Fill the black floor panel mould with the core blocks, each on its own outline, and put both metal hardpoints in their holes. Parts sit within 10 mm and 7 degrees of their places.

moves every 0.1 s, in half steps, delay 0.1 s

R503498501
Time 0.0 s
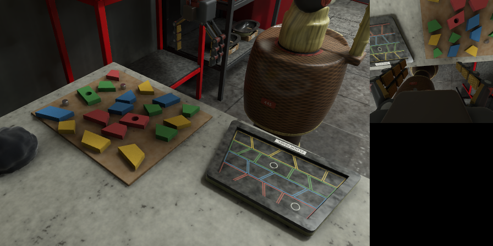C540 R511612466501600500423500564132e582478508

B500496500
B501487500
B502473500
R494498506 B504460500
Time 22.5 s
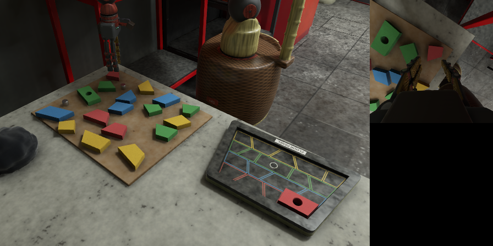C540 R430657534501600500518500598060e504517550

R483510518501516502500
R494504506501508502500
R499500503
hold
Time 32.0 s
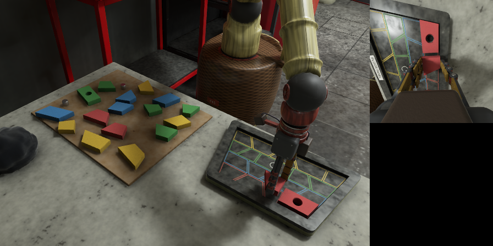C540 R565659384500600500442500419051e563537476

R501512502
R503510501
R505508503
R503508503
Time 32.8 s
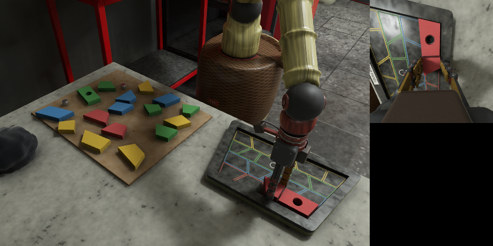C540 R565665383500600500442500418051e564540474

R501502504493500504510
R501498504495500504507
hold
hold
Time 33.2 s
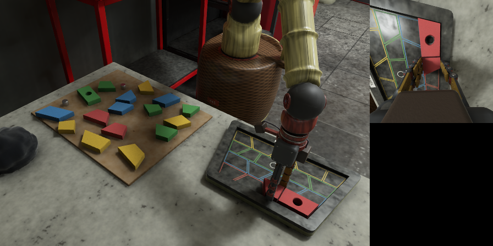C540 R565665383497600497442496418051e564539475

hold
hold
hold
R499484504
R496470506
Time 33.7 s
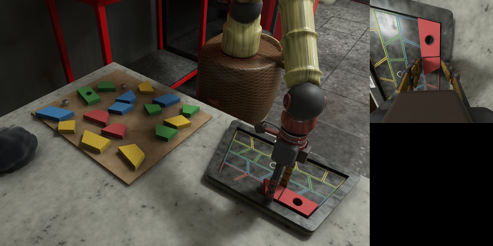C540 R565666383497600497442496418058e564539475

R481450513
R462440525500498500500
R434444541
R412462552500496500500
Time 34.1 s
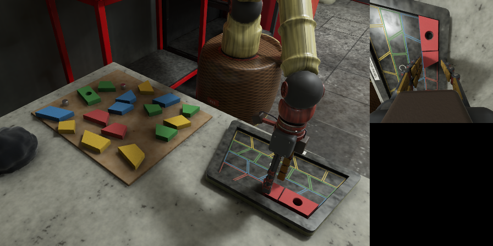C540 R560656386498600496443496418058e561531482

R399482559502496499500
R399492559
R400496561502498499500
R400496561503496501500
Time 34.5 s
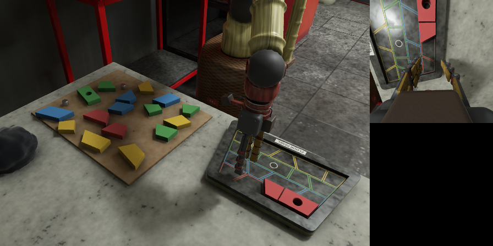C540 R540653398499600497445497417058e551525489

R398496561501496502500
R398496561501496502500
R398496561
R398498561503498501500
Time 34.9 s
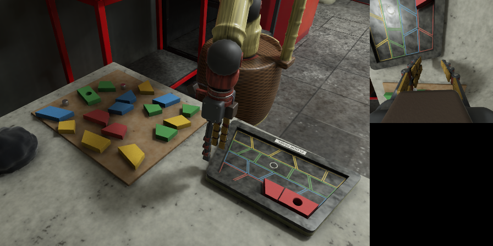C540 R519653410499600497447497415058e542522496

R400498561503496501500
R400496561
R400496561500496500500
R398496561
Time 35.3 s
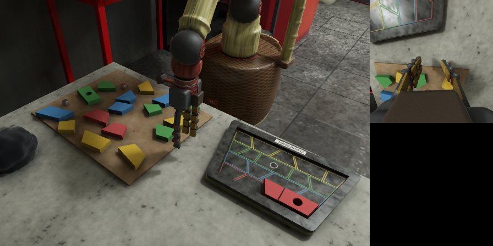C540 R498653423499600498449498414058e533520502

R398496561503496501500
R398496561
R399496559503496501500
R399496559
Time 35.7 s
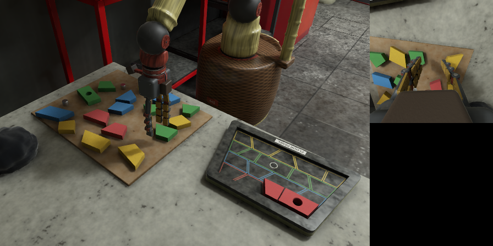C540 R477653435500600498451498413058e523521507

R398496561501496502500
R398498561
R398500561501496502500
R400504561503496501500
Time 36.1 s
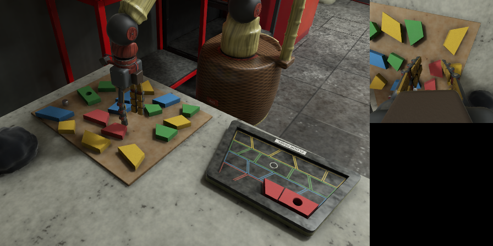C540 R456653447500600498454499411058e513523511

R402510560
R405514557503498501500
R417520549
R435522539501496502500
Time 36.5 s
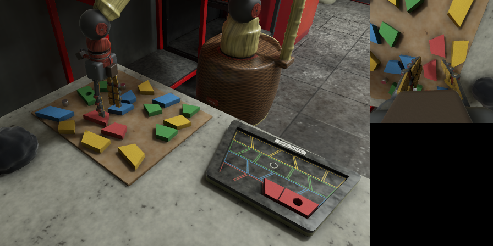C540 R435656459501600499456500410058e502528514

R460520526
R480512515
R494506506
hold
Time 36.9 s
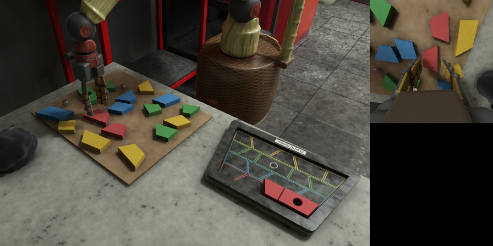C540 R427660464501600500457500410058e498531515

R502498499
hold
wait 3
R504496499
hold
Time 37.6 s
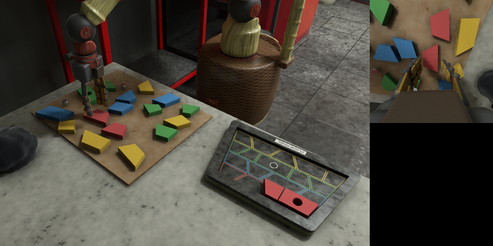C540 R427660464500600500457500410058e498531515

hold
hold
R504502501
R507510502
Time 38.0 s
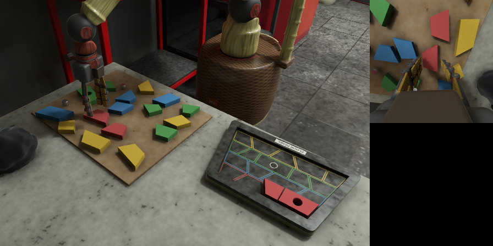C540 R428661463500600500457500410058e498531515

R507518502
R505520503
R503520503
R503520501
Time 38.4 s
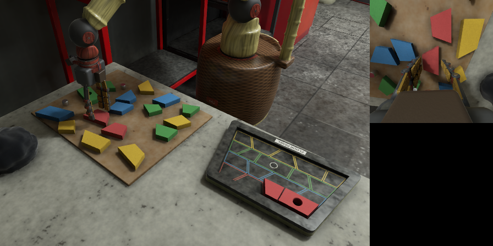C540 R428665464500600500457500410058e497533514

R503516501
R503510501
hold
hold
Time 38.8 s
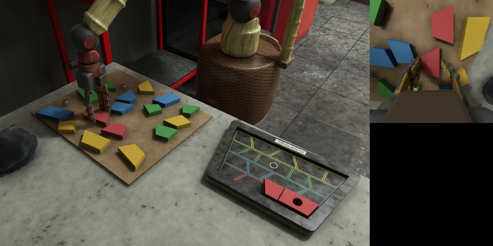C540 R428668464500600500457500410058e496534513

R501496502500500500487
hold
hold
hold
hold
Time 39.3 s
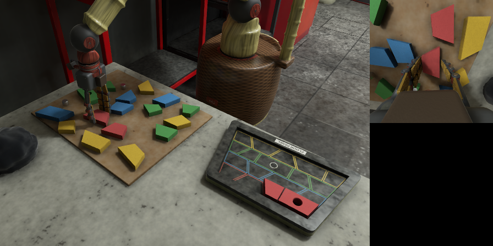C540 R428668464500600500457500410058e496534513

hold
hold
hold
R503498501500500500492
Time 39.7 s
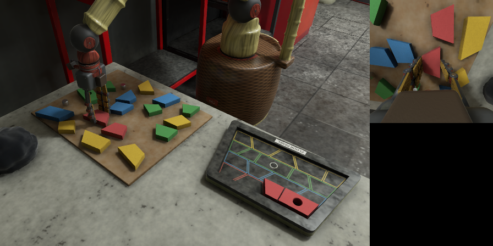C540 R428668464500600500457500410051e496534513

hold
R503496501
R503486501
R504470499500500500504
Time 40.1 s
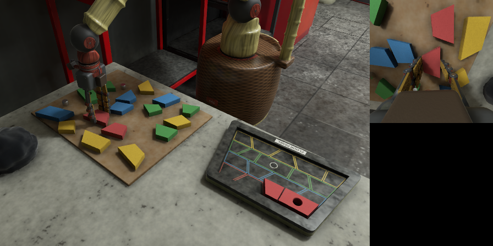C540 R428668464500600500457500410050e497534513

R509444495
R522428491
R548428473500502500500
R577446458
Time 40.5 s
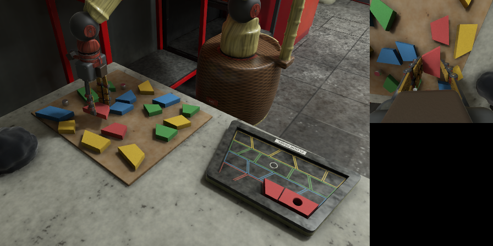C540 R433655461500600499457499410050e503527515

R596468445502502499500
R601484443500504500500
R601492443499504498500
R602496445499504498500
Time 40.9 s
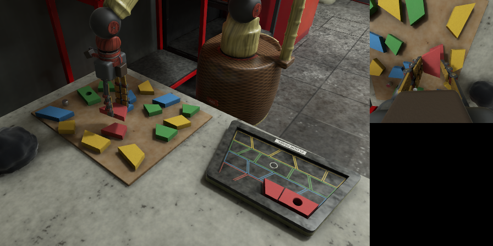C540 R453651449499600500454500411051e514522512

R602498445499504498500
R600498446
R600496446499504498500
R599498444499504498500
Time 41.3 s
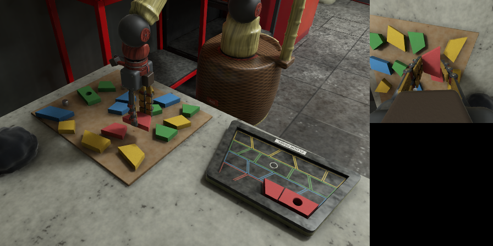C540 R474651438499600501452500412051e524520507

R599496444497504499500
R600496446497504499500
R600496446499504498500
R600498446499504498500
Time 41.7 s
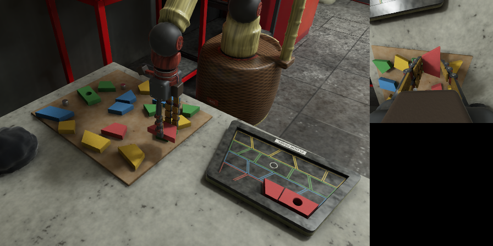C540 R495651426499600501449500414051e533520502

R599498444499504498500
R599496444497504499500
R600496446497504499500
R598498446
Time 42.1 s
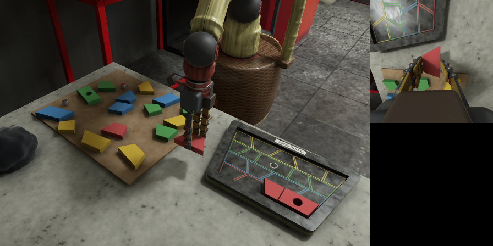C540 R516652413499600501447500415051e542521496

R598498446499504498500
R597502444499504498500
R598508446499504498500
R594512448497504499500
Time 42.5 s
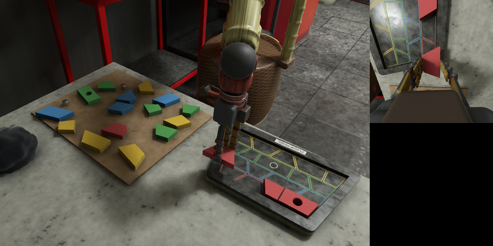C540 R536653402499600501444500417051e551526489

R582516456497504497500
R565520466
R540518480499502498500
R522510489
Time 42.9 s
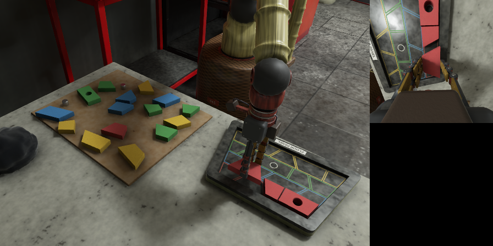C540 R550657394500600501443500418051e556531483

R509504497
R504498501
hold
hold
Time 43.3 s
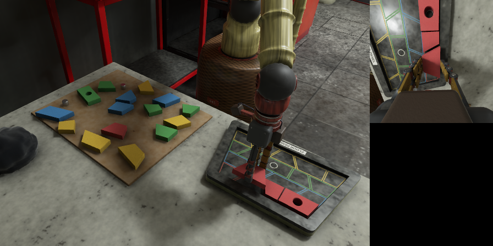C540 R552658393500600500442500418051e557531482

hold
hold
R499496503
R497496503
hold
R497496505
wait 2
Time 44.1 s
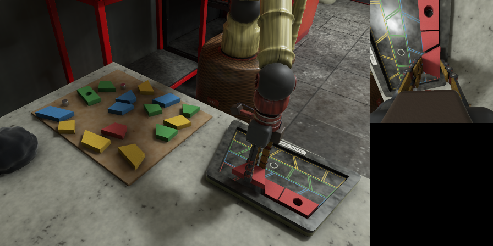C540 R551658393500600500442500418051e557531482

R503502501
R502508499
R503512501
R501510502
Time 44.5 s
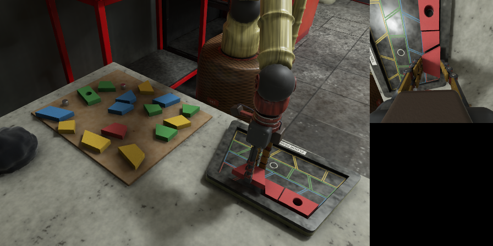C540 R551660393500600500442500418051e557532481

R505510503498502501500
R506510500
R506510500
R503508501
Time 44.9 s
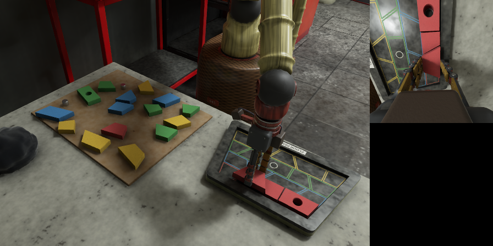C540 R552663393500600500442500419051e558534480

R499506503
R496506501
R498504501496500501500
R501502502493500504510
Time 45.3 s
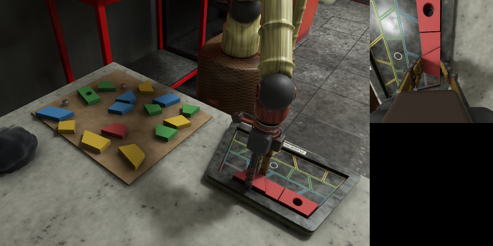C540 R552665392500600500442499419051e557535479

R502498506493500504509
R501496504
hold
hold
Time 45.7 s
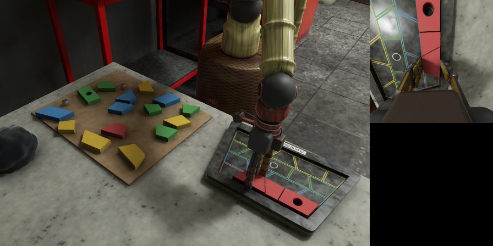C540 R553666393497600496442495419058e558534481

hold
hold
R501486504
R497472505
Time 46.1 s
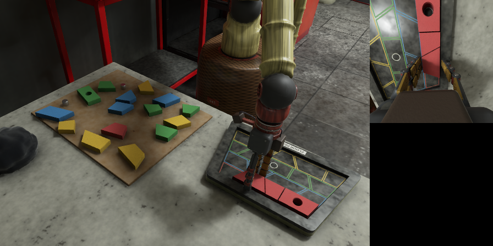C540 R553665393497600496442496419060e558533481

R482452510500498500500
R465440520502496499500
R435444534502496499500
R414462546500494500500
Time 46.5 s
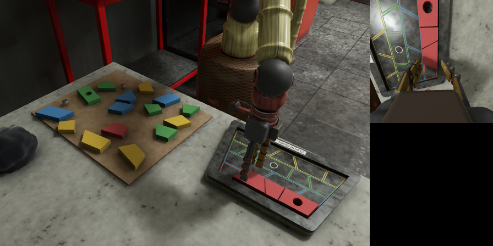C540 R546655396498600497443496418060e555527486

R402480554502494499500
R400490554502494499500
R399496552502494499500
R399498552503494501500
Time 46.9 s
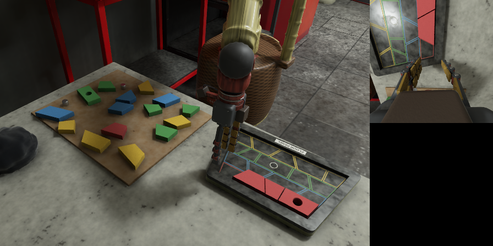C540 R525653407499600497447497415060e546523493

R399496552501494502500
R400496554501494502500
R400496554501494502500
R400496554503494501500
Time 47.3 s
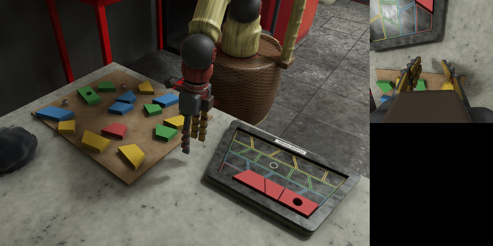C540 R504653417499600497451497413060e537521499

R400496554503494501500
R399496552503494501500
R399496552503494501500
R400498554500494500500
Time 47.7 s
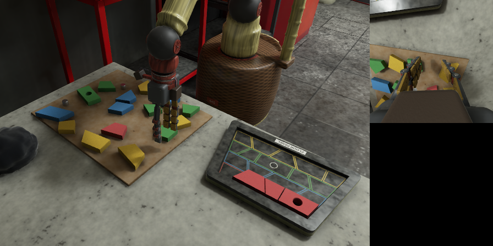C540 R483653428500600499455499411060e527522503

R400500554500494500500
R399502552501492502500
R401510550503492501500
R405516551503494501500
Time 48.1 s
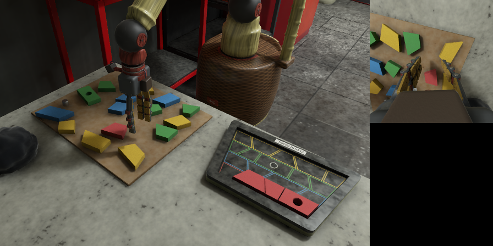C540 R463654438500600499460499408060e517524506

R420522544503494501500
R438522535
R461520523501496502500
R479512513
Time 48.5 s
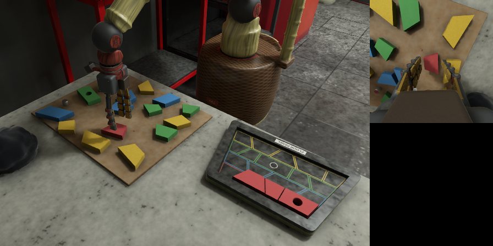C540 R449659445501600500463500407060e509528507

R492506507
hold
hold
hold
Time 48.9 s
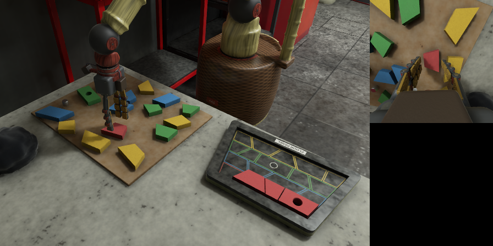C540 R448660446500600500464500407060e508529507

hold
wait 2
R503498501
hold
hold
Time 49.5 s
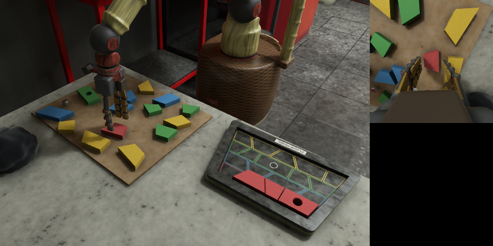C540 R448661446500600500464500407060e508529507

hold
R501506502
R501516502
R501528502
R499530503
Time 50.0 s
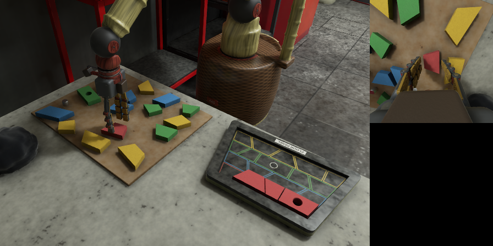C540 R448664446500600500464500407060e507531506

R501524502
R501512502
R501504502
hold
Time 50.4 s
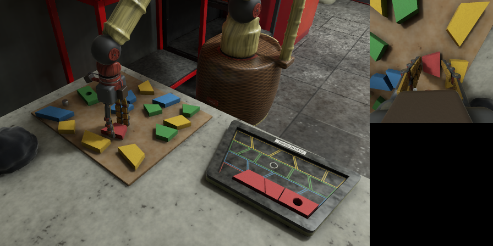C540 R448668446500600500464500407060e506533505

hold
R501496502500498500485
hold
hold
hold
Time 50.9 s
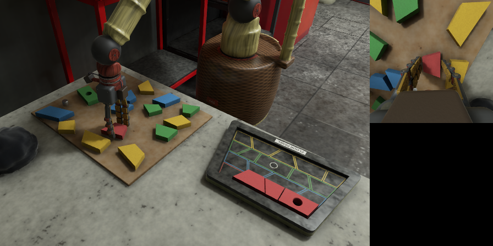C540 R448668446500600500465500407060e506533505

hold
hold
hold
hold
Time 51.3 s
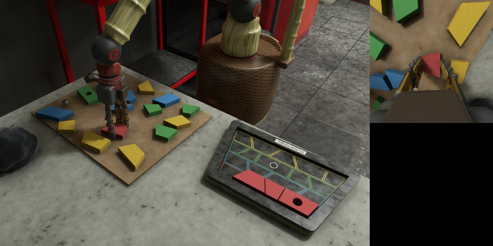C540 R448668446500600500465500407051e506533505

hold
R501496502500500500492
hold
hold
R501492502
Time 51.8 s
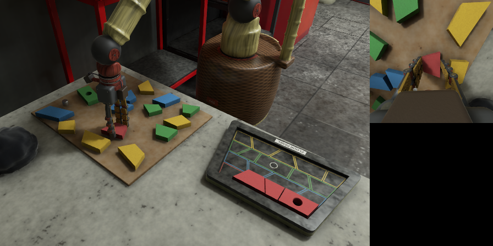C540 R448668446500600500465500407051e506533505

R501488502
R501484502500500500504
R501480502
R501476502
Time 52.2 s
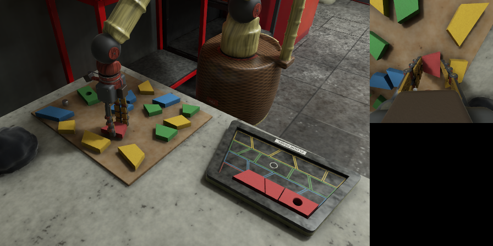C540 R448666446500600500465500406050e507532505

R503470501
R504466501500502500500
R508462497500510500500
R513462496500520500500
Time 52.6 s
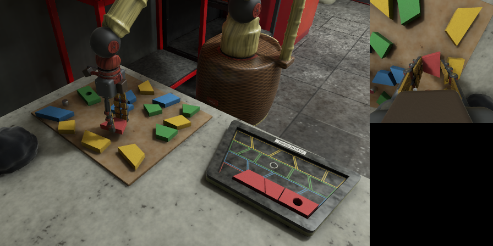C540 R448661446500600500463500407051e509529507

R523466492500530500500
R530468490500536500500
R535474486500538500500
R537478484499538498500
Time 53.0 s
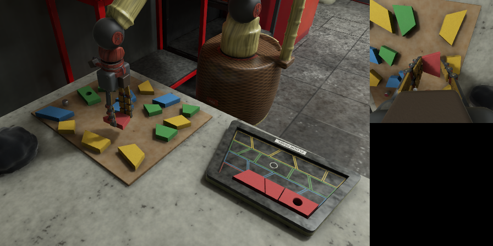C540 R453654444500600500444500417051e513525508

R539486485499538498500
R541490484499538498500
R541492484498540501500
R540490482498540501500
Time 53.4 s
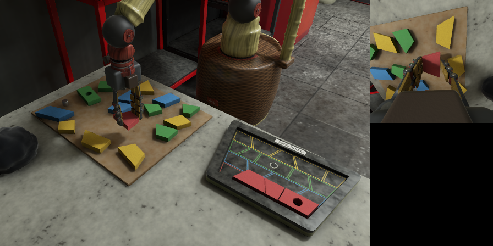C540 R461652440500600500423500436051e518523507

R541492484500538500500
R541496484499538498500
R541498484499540498500
R540496482499540498500
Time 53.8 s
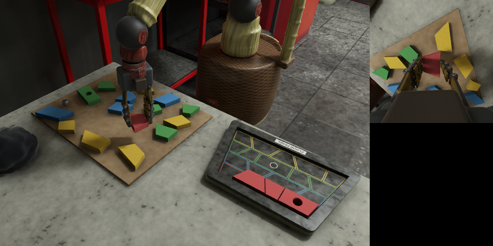C540 R470651436500600500408500460051e522522506

R540496482499538498500
R541496484498538501500
R541496484498538501500
R541496484499540498500
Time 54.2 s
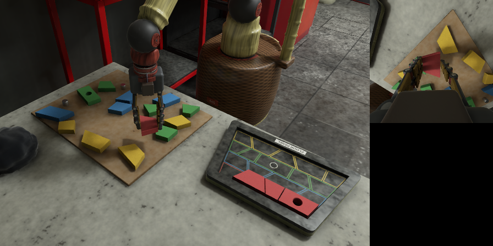C540 R478651432499600500401499488051e526521505

R541498484499540498500
R539498485499538498500
R541496484499538498500
R541496484499540498500
